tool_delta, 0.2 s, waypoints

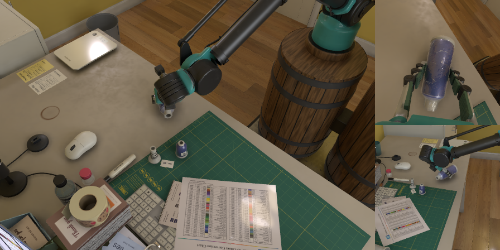R -80 796 751, -13 79 60, 98 2 19, 57. Camera 834, 0 78 62, 100 0 0

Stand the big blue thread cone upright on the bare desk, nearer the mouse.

R516498475503464528497
